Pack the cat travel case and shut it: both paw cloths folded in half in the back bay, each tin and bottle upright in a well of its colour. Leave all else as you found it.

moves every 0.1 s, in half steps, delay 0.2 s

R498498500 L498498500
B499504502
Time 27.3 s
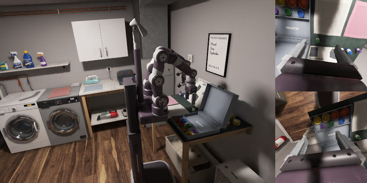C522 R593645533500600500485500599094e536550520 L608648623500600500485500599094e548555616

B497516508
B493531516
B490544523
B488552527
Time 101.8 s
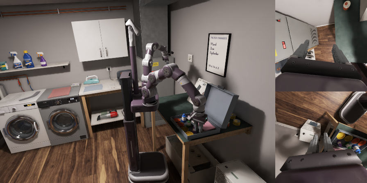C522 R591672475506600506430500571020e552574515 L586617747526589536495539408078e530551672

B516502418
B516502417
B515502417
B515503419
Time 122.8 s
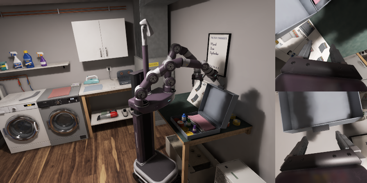C522 R665623571566573516477500597094e557576560 L640653632504600507414500552061e582552623

R510518502
R523534506
R527538509
R523532508
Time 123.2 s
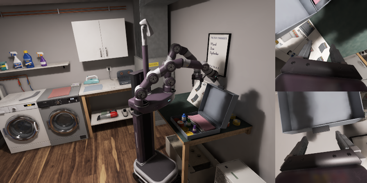C522 R665625571566573516477500597094e558577561 L640653632504600507414500552061e582552623

R519528505
R517522504
R507514504
R500504502
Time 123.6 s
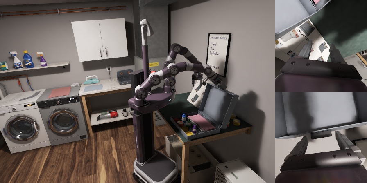C522 R672633573566574516477500597094e564584561 L640653632504600507414500552061e582552623

hold
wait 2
R498496500500500500460 L498498500500500500517
R498496500500500500460
R496498499500500500460
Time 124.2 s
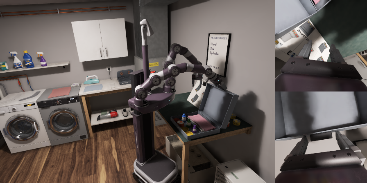C522 R673635573566573516477500597094e565586562 L640653632504600507414500552061e582552623

R496498499500500498460
R490496498500500500490 L500500498498500500500
R461490490498500508490 L531508491491498504500
R426482483497500514490 L563516481483496510500
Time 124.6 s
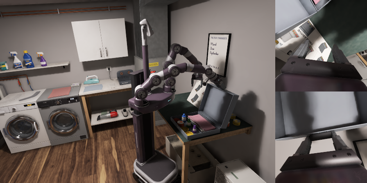C522 R673635573566573516477500597070e565587562 L640653632504600507414500552078e582552623

R408484479495500519500 L577522464479496511500
R405490478495500521500 L577528448477496511500
R405498478495500521500 L567536432480498507500
R403504477494500523500 L553542421484500506500
